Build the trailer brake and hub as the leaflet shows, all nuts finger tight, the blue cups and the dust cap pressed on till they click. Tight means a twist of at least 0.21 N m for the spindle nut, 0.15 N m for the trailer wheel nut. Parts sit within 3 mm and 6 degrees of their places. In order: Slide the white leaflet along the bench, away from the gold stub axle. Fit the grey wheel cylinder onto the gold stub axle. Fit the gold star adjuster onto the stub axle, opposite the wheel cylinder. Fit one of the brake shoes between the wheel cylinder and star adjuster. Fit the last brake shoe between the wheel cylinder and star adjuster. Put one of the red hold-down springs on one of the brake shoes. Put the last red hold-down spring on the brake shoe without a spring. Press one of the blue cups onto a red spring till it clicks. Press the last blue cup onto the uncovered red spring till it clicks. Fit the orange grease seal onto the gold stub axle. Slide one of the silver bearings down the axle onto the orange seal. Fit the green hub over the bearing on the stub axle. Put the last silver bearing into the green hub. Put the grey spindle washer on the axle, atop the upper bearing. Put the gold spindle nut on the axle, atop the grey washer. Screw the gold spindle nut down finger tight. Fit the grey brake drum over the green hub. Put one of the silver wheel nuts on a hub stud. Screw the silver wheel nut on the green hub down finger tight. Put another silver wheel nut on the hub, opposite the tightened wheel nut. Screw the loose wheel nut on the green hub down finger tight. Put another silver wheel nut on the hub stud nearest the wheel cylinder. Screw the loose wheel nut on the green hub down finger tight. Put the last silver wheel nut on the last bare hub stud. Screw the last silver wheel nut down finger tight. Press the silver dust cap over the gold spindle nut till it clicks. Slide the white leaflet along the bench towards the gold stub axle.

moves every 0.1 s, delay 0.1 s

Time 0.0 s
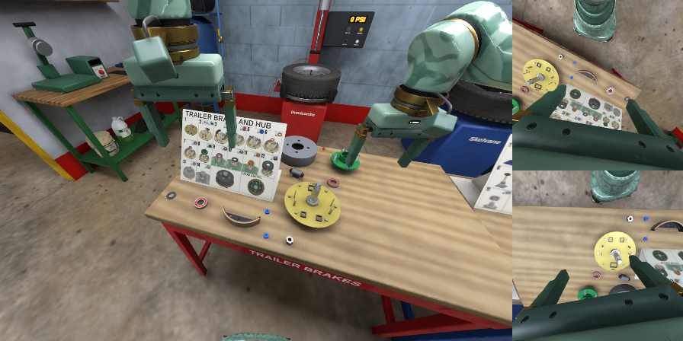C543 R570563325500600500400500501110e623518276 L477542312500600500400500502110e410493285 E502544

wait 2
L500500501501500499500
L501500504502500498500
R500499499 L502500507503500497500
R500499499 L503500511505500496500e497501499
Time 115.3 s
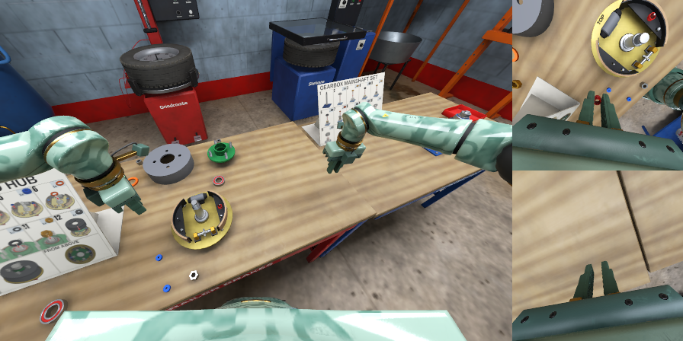C549 R572619353500600501599500517016e612544292 L427599302500600500572500431013e370538263 E500550

B481475574
B483477569
B485480562
B487483554
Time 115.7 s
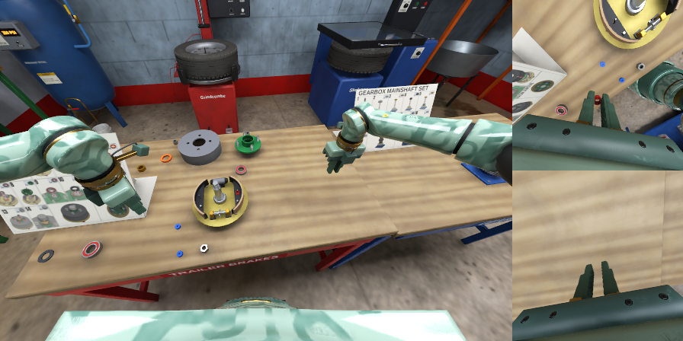C549 R572619353500600501599500517016e611544293 L427599302500600500572500431013e370538262 E500550

B489486544
B491489533
B494493521
L500500500 B497497509
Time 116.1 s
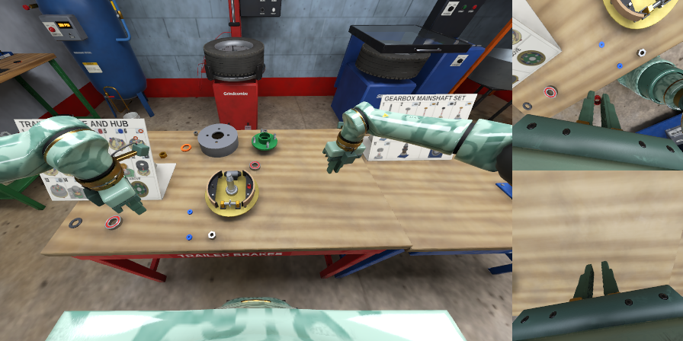C549 R572619353500600501598500517016e611544295 L427599302500600500572500431013e370538258 E500550

hold
hold
hold
hold
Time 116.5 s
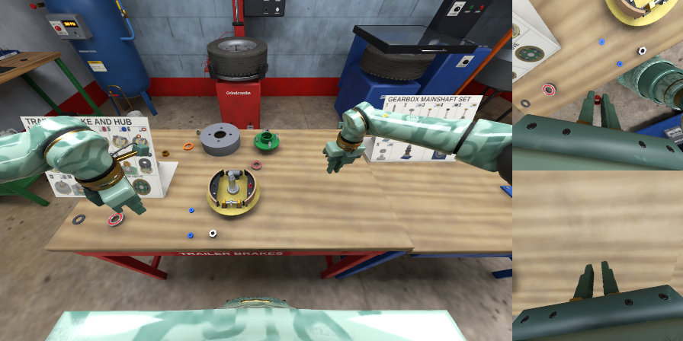C549 R572619353500600501599500517016e611544294 L427599302500600500572500431013e370538258 E500550

L512504511500507500500
L524508523500514500500
L533511532500518500500
L536512535500520500500
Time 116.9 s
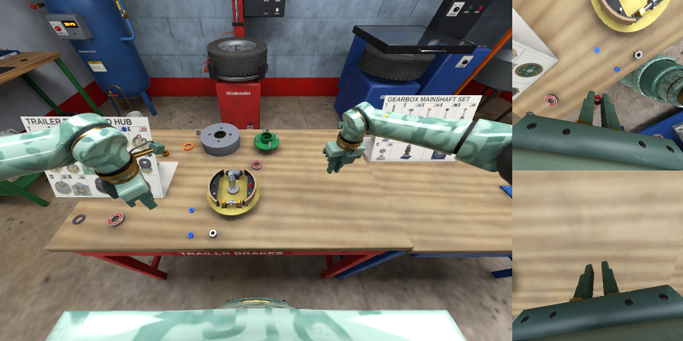C549 R572619353500600501599500517016e611544295 L434602308499600499562500422013e374539266 E500550

L536512536501521500500
L536512536501521499500
L537512536501521499500
L537513536501521500500
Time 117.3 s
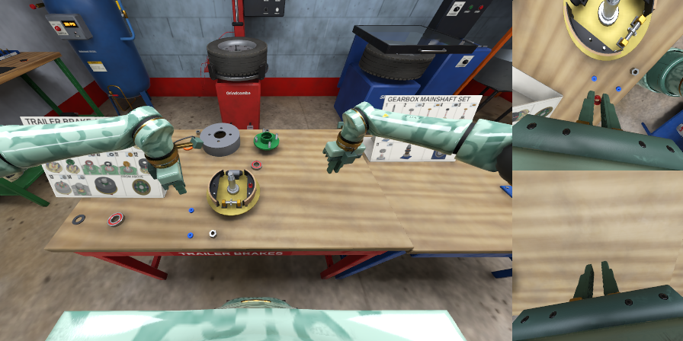C549 R572619353500600501599500517016e611544295 L449607324500600499536499407013e387541284 E500550

L537514536501521500500
L534515533501520500500
L524521523501514499500
L512526512501507499500
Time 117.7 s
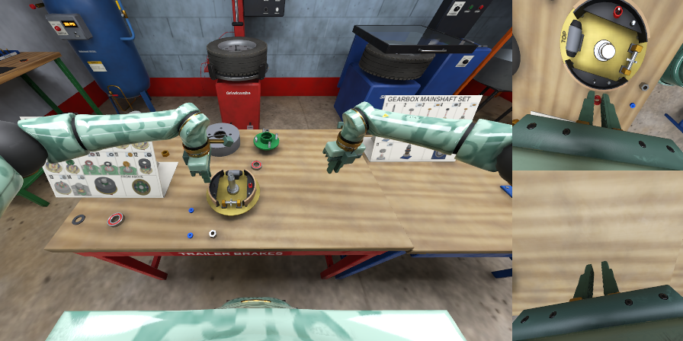C549 R572619353500600501599500517016e611544294 L463614338499600499508499400013e404544297 E500550

L504518504
L500506501501501500500
hold
hold
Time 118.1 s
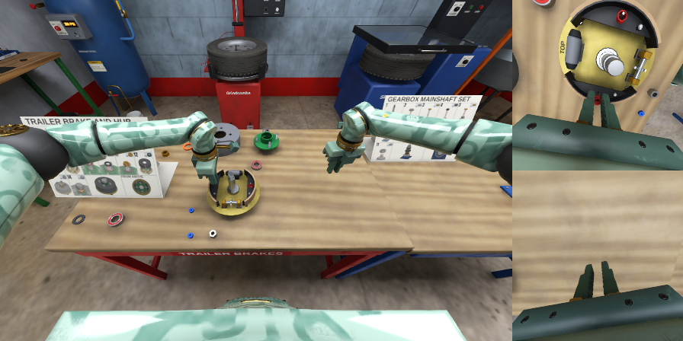C549 R572619353500600501599500517016e611544294 L465620340500600500504500400013e409548299 E500550

hold
hold
L499500499
hold
hold
L500499499
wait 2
L500501498
L501504497500500499500
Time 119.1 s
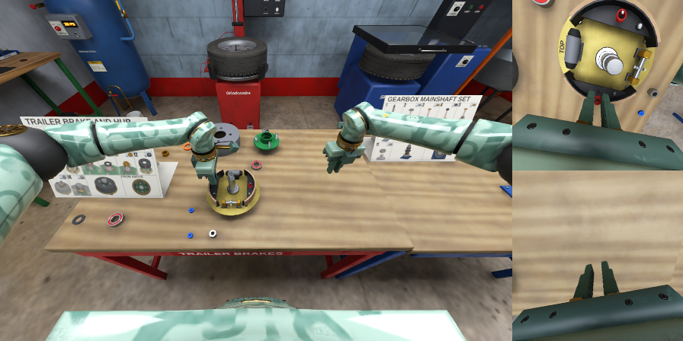C549 R572619353500600501599500517016e611544294 L465620340500600500504500400013e408548299 E500550

L501508498
L501510499
L500513500
L500514499
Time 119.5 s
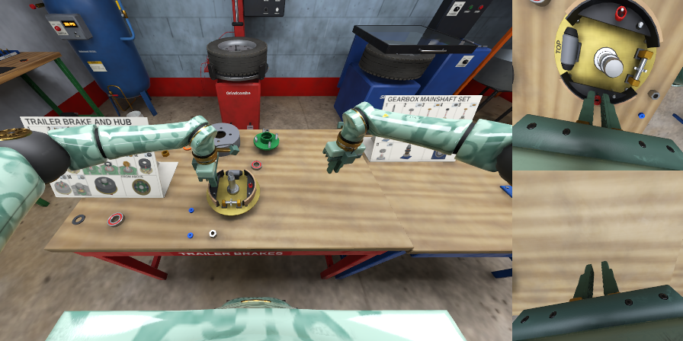C549 R572619353500600501599500517016e611544295 L466622340500600500504500400013e408550299 E500550

L500509499
hold
hold
hold
